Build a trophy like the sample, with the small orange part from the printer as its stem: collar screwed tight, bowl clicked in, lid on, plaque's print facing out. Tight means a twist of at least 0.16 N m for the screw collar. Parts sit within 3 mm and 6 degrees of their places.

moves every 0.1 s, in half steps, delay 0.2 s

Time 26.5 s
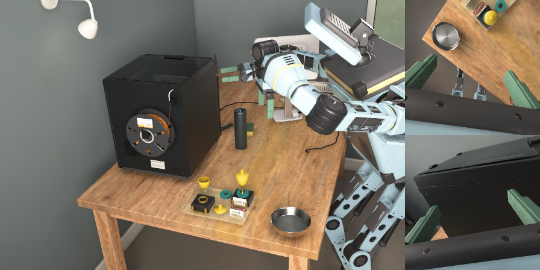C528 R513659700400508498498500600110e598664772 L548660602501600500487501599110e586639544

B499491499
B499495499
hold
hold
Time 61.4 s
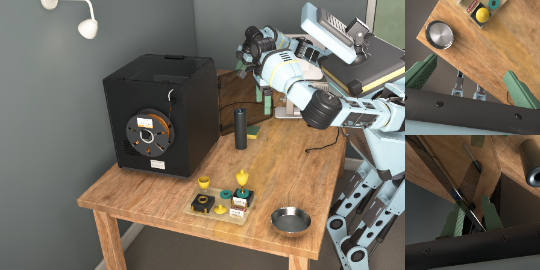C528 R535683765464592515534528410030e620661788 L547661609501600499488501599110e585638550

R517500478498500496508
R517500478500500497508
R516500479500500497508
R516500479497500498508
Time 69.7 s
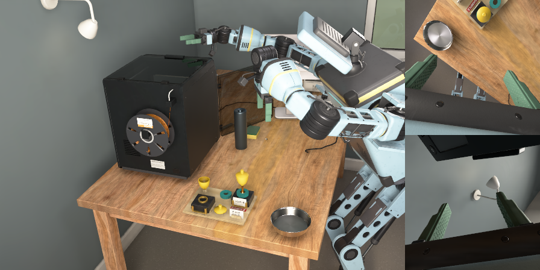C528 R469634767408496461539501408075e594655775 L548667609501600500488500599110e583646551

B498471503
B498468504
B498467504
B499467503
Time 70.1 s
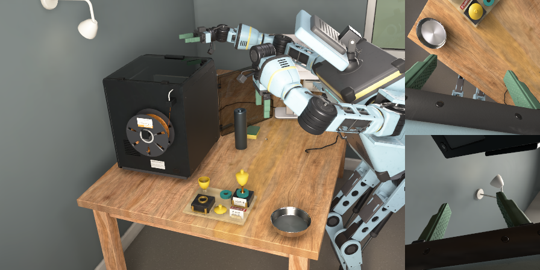C528 R467634776408496461539501408075e592655785 L547667618501600500487500599110e583646560

B499469503
B498473503
B498477503
B499482502
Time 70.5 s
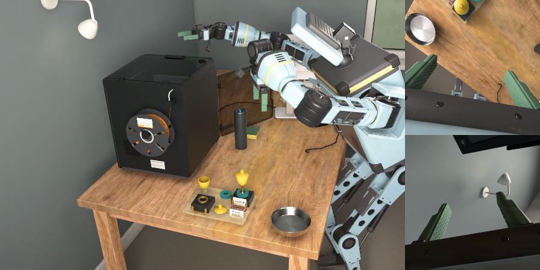C528 R465634789409496460540501409075e590655798 L547667632501600500486500599110e583646574

B500489501
B500496500
hold
hold
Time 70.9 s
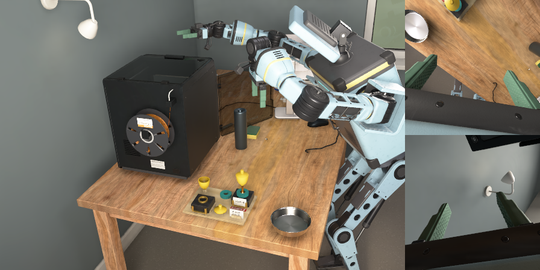C528 R464634796409496459541501409075e588655806 L546667640501600500486501599110e583646581

hold
hold
hold
hold
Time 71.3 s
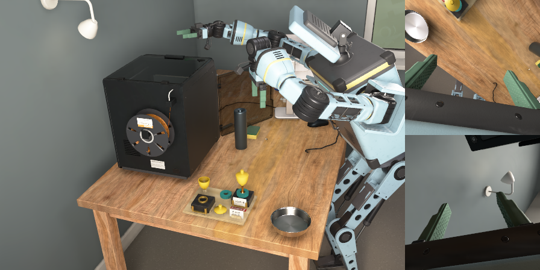C528 R464634795409496459541501409075e588655806 L546667639501600500486500599110e583646581

hold
hold
Re498488499
R498500499e502478497
Re502480497
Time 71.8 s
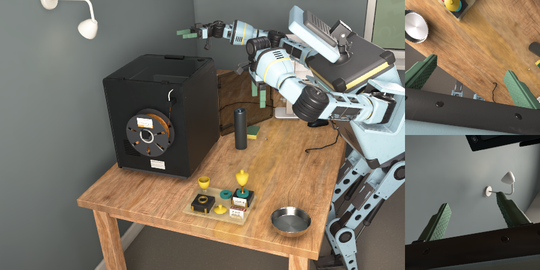C528 R464634795409496459541501409075e588655806 L546667639501600500486500599110e583646581

R501500498e506486499
Re504482498
hold
R498498499e502482494
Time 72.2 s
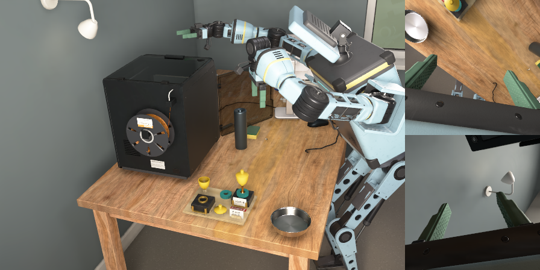C528 R464634795409496459541501409075e589651805 L546667639501600500486500599110e583646581

Re499476492
R500498497e500478493
Re501486496
hold
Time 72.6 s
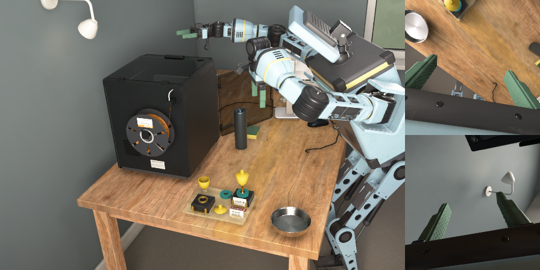C528 R463634795409496459541501409075e589647804 L546667639501600500486500599110e583646581

hold
hold
R501514498501498498475
R504532495
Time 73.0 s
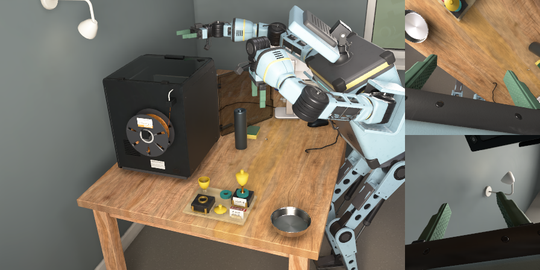C528 R463634795409497459541501409075e589645804 L546667639501600500486500599110e583646581

R504556491502496494500e506530515
R505574486504494491500e508538516
R506584485507494490500e508540516
R508588479507494490500e506538515
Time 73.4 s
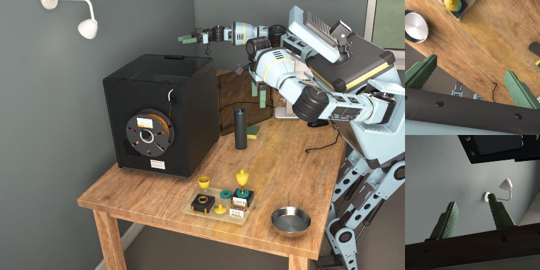C528 R464643794410500457543501410050e590648805 L546668639501600500486500599110e583646581

R509590474506494489500
R510588470507494488500
R509586464508492486500
R510584463508492486500
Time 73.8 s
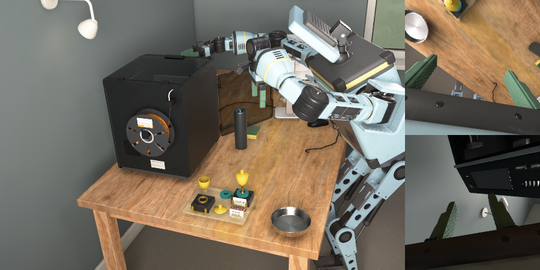C528 R466663788412510453547502412050e591656808 L546667639501600500486500599110e583646581

R511582456508492486500
R513580450508492486500
R513574442509490484500
R515568436510490483500
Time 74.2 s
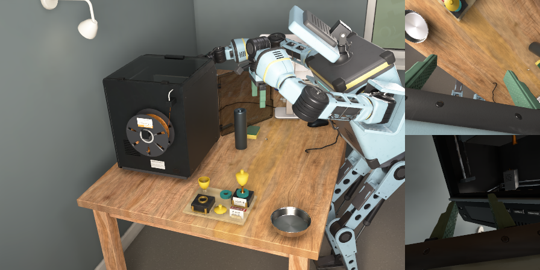C528 R468682779417522449552502415050e591660809 L546667639501600500486500599110e583646581

R514556431509490484500
R515546434509490484500e482496487
R511532448508492489500
R507518468505496494500
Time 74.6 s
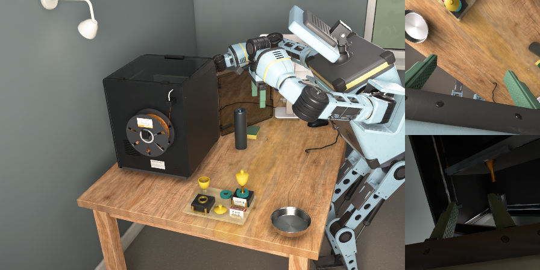C528 R471696765424535445559501419050e588659806 L546667639501600500486500599110e583646581

R505508484
hold
R500500500501500498500
hold
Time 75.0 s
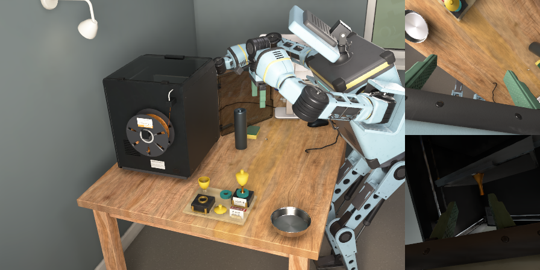C528 R472699759427540444561500421050e586658805 L546667639501600500486500599110e583646581

hold
hold
hold
Re496490495
R500500497e496482492
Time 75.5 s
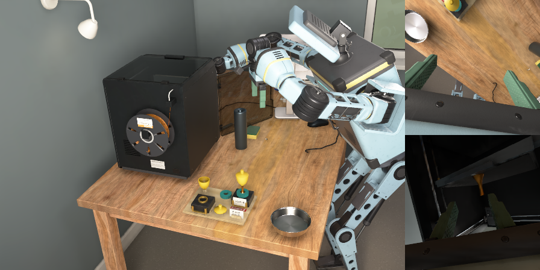C528 R472699759427541445561500421050e585658804 L546667639501600500486500599110e583646581

Re493480490
Re494482491
hold
hold
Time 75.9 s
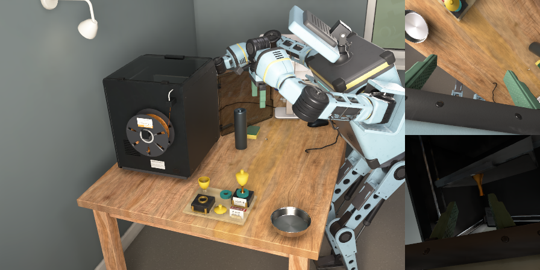C528 R472699759427541445561500421050e585655803 L546668639501600500486500599110e583646581

R500502500498500499500
hold
hold
R498502493
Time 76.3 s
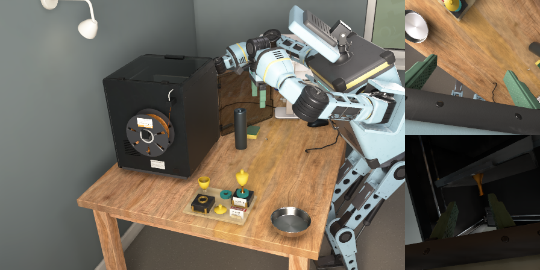C528 R472699759427541445561500420050e584653802 L546667639501600500486500599110e583646581

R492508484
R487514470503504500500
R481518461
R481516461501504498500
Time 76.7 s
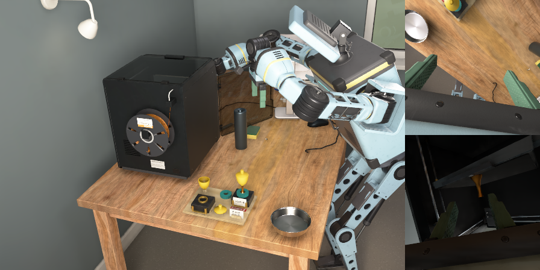C528 R471700756427541445560500420050e583654802 L546667639501600500486500599110e583646581

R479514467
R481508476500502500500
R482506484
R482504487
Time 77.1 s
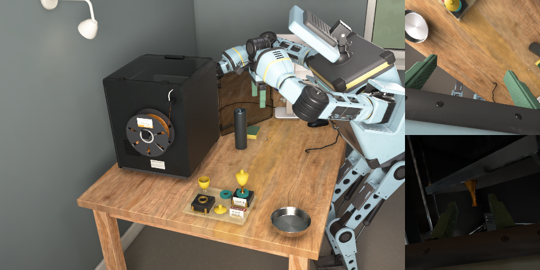C528 R466704748426542447558500419050e578655797 L546667639501600500486500599110e583646581

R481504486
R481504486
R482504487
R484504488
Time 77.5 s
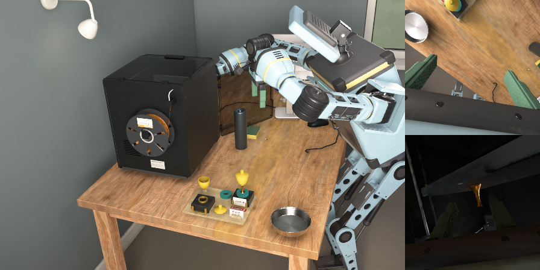C528 R462705745426542447558500419050e574656793 L546667639501600500486500599110e583646581

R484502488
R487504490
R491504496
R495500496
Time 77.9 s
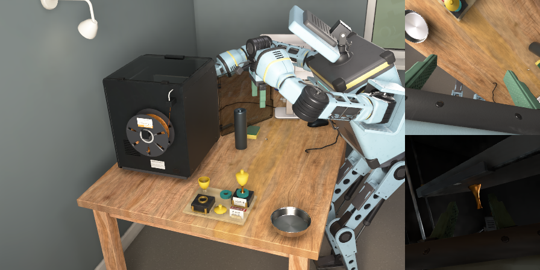C528 R458705742426542447558500419050e571657789 L546667639501600500486500599110e583646581

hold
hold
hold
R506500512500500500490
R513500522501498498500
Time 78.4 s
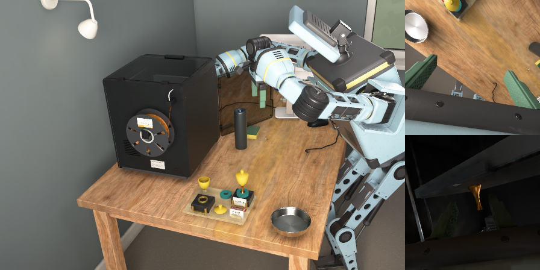C528 R457706742426542447558500419050e570658787 L546667639501600500486500599110e583646581

R523498537501496498500
R531498548501496498500
R537500560501496498500e537506550
R539498561501494498500e541512553
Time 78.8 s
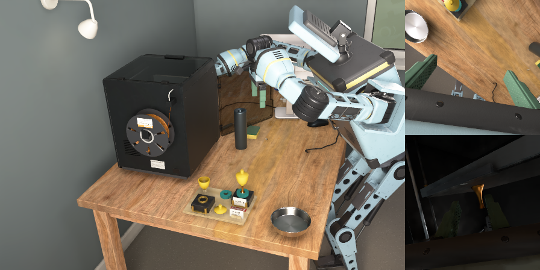C528 R460705746427543447559500419040e572657791 L546667639501600500486500599110e583646581

R537498560502494497500e540514547
R534496555e537512540
R526500542501496498500e529510529
R516498525e517508518
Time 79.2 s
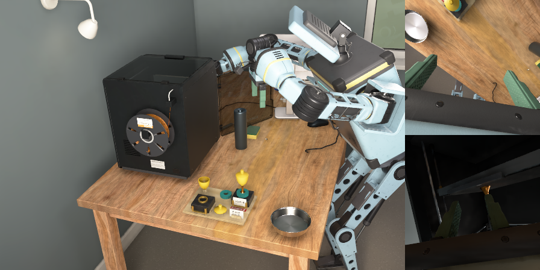C528 R469705759430544445562500422040e581659801 L546667639501600500486500599110e583646581

R506500512e508504509
R502500504e504500501
hold
hold
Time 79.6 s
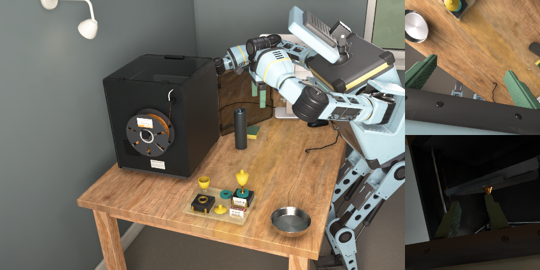C528 R473705766431545443563500423040e586661805 L546667639501600500486500599110e583647581

hold
hold
R498500499
hold
hold
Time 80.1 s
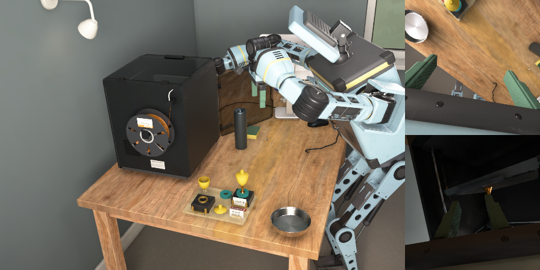C528 R473705766431545443563500423040e586661805 L546667639501600500486500599110e583646581

hold
hold
R500500497e497490498
Re496482492 Le500500500
Re494480491 Le500500500
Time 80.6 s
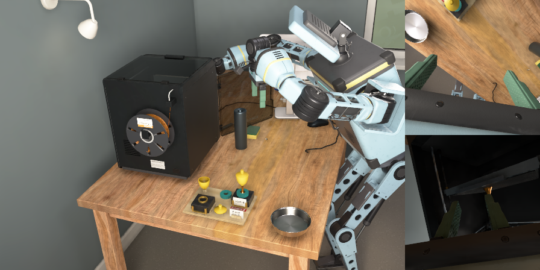C528 R473705766431545443563500423040e586661805 L546667639501600500486500599110e583646581

R500500500e493480490
Re496482492
hold
hold
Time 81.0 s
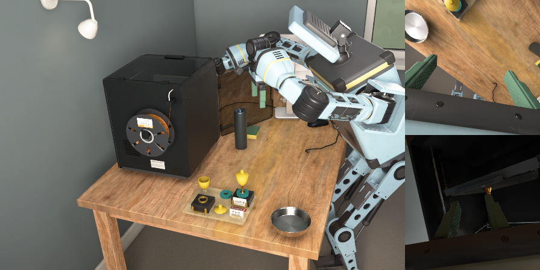C528 R473705766431545444563500423040e584657803 L546668639501600500486500599110e583646581

hold
hold
hold
B502502500
B507508500
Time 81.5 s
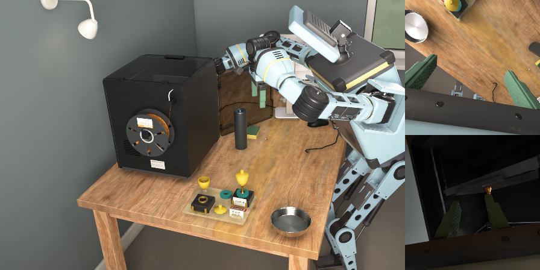C528 R473705766431545444563500423040e584656803 L546667639501600500486500599110e583646581

B515515500
B521521499
B523523499
B519520500
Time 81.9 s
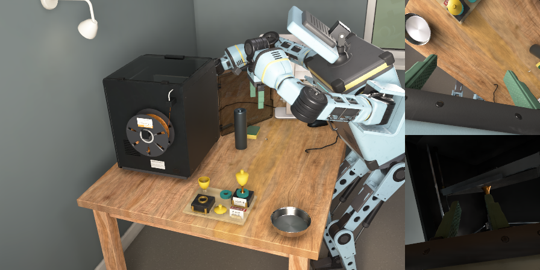C528 R470705761431545444563500423040e581656799 L543667635501600500486501599110e580646578

B511511500
hold
hold
hold
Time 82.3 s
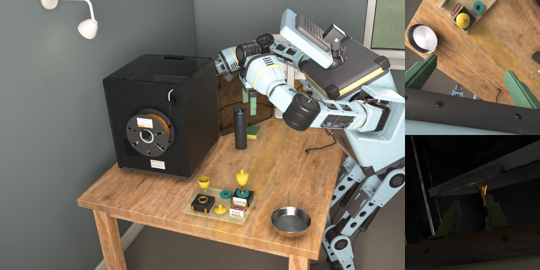C528 R463705752431546444563501423040e575655790 L536668625501600500486500599110e573646568

hold
hold
hold
hold
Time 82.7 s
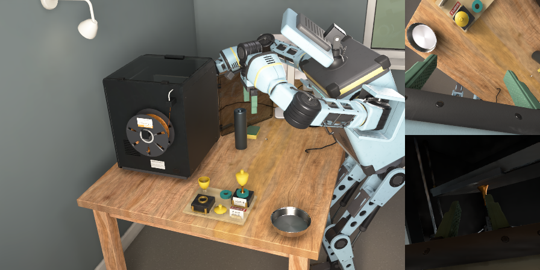C528 R464705754431545444563500422040e575656790 L537667627501600500486500599110e574646569

R496500495500498500500
R490502483499496502500
R484504471499494502500e483520490
R479504464499492502500e478526483 Le501500498
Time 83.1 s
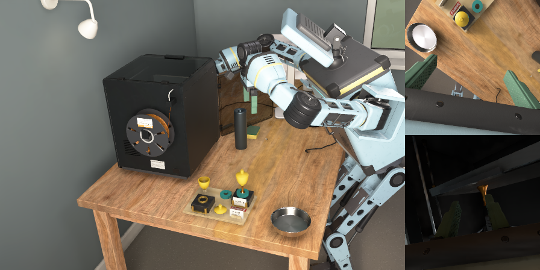C528 R463705753431545443564500423040e574656790 L537667627501600500486500599110e574646569

R477504463496492502500e472524477
R476504465496494502500e472520474
R478504469499496502500
R481502476
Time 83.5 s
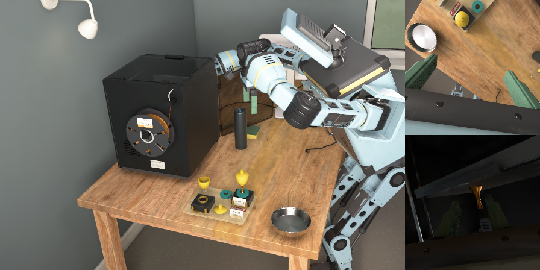C528 R458706745434543438568500427040e569660786 L537667627501600500486500599110e574646569

R484504481500498500500
R483504482
R485506486
R489508492
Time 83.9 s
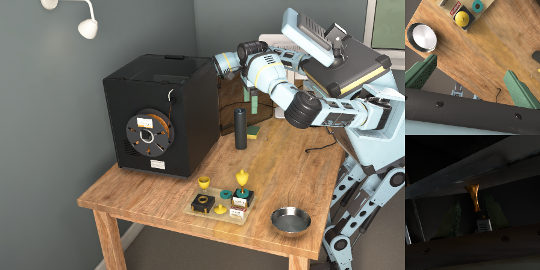C528 R455705740435542437570500428040e565662781 L537667627501600500486500599110e574646569

R491506496
hold
hold
hold
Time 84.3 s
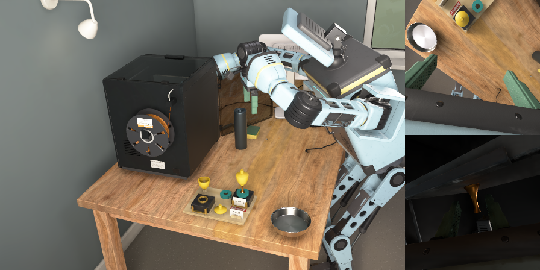C528 R453706738435542437570500428040e563663779 L537667627501600500486500599110e574646569

hold
R498504499e498490496
Re494482491
R498498499
R501496498e494484491
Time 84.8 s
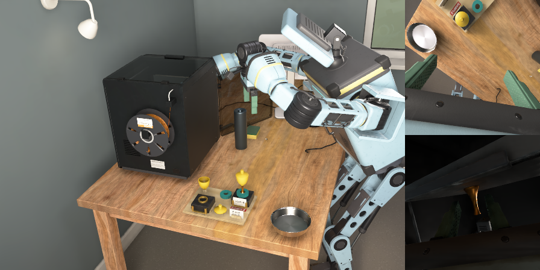C528 R452707738435542437570500428040e562662778 L537668627501600500486500599110e574646569

R501502498e495480486
Re494480485
hold
hold
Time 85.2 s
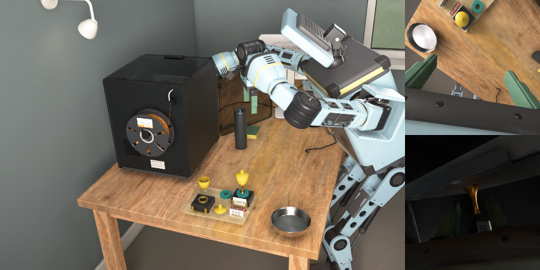C528 R453706738435542437570500428040e561658776 L537667627501600500486500599110e574646569

hold
hold
hold
R493498490498496503490
R486496482495492504500
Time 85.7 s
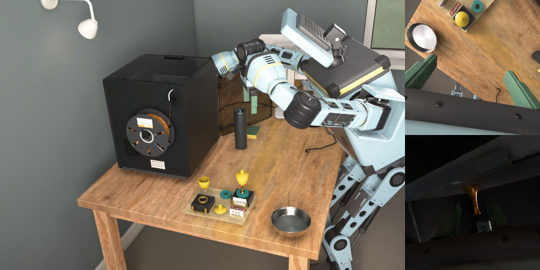C528 R452706738435542437570500428040e561657775 L537667627501600500486500599110e574646569

R486498479495492504500
R489498484
R493498492498498503500
hold
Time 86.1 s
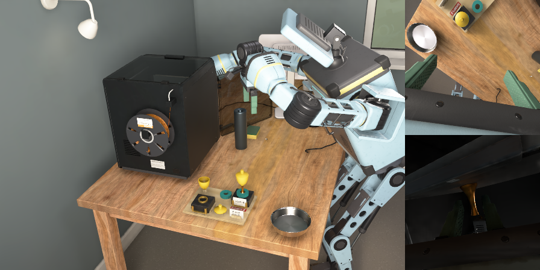C528 R450706734437539433573500432030e558660772 L537667627501600500486500599110e574646569

R500502500
hold
R500500500500500500488
R500500500e504506505
R498500499e501512506
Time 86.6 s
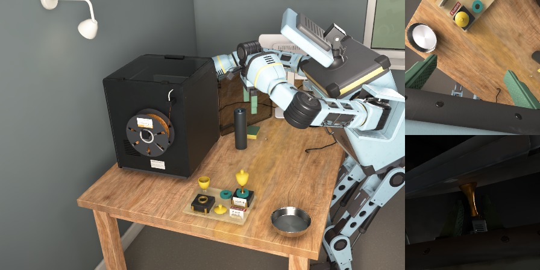C528 R449706734437538432573500432030e557662771 L537667627501600500486500599110e574646569

R498502499e499508502
Re500502500
hold
hold
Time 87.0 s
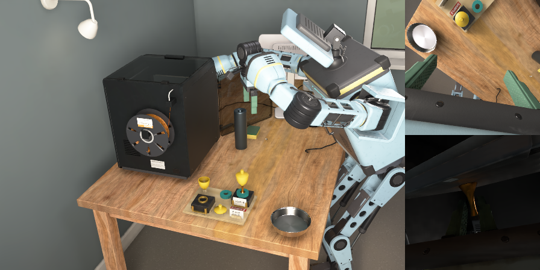C528 R449705733437538432573500432018e558663772 L537667627501600500486500599110e574646569

R500502500500500500481
hold
hold
hold
hold
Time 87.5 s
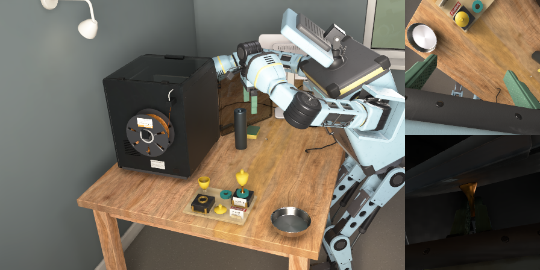C528 R449706733437538432573500432009e558663772 L537667627501600500486500599110e574646569

R502500504
R506498509501502498500
R511496518502504497500
R518494526504508495500e524488535
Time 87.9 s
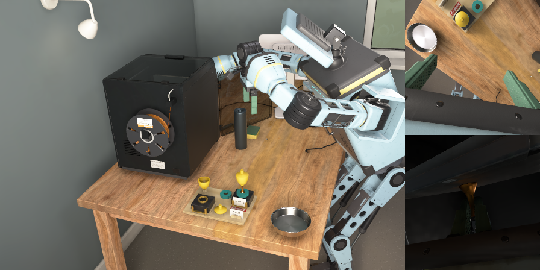C528 R449706734437538432573500432009e558663772 L537668627501600500486500599110e574646569

R527492535504510495500e534488548
R537490545505512496500e547482557
R548492553506512495500e555484563
R554490555505512494500e560484560
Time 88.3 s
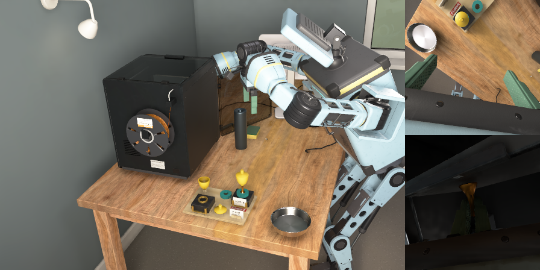C528 R454704740434542438569500427009e563660779 L537667627501600500486500599110e574646569

R557488555504510495500e565486556
R555486551502508497500e563488549
R536494529502504497500e539496529
R511498508501502498500
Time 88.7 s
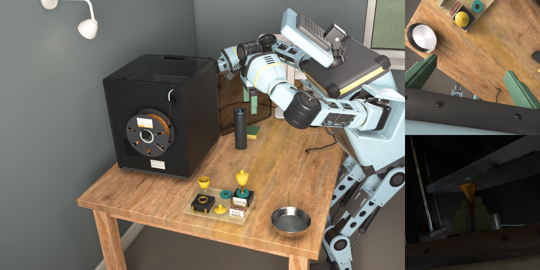C528 R467702752430546445562500421009e577657792 L537668627501600500486500599110e574646569

hold
hold
R503492510499500502500
R509480522e519508514
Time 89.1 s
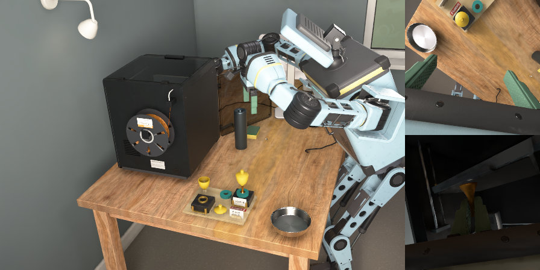C528 R469701755430547447561500420009e582656796 L537667627501600500486500599110e574646569

R514464538496500505500e528518523
R519450552494500505500e539524529
R520432560491498508500e544524528
R519416559490498513500e536516522
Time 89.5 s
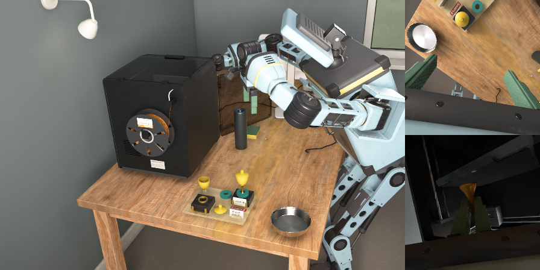C528 R472696760428544446561500420009e586658799 L537667627501600500486500599110e574646569

R514404548489496514500
R508394533488494516500
R505390514486494515500
R503390500486492515500
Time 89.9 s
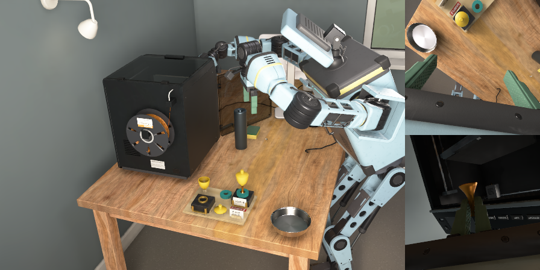C528 R476676772426533441563500422009e594661803 L537667627501600500486500599110e574646569

R502388481485490516500
R501392466485490516500
R501398451486490515500
R503404440486490512500
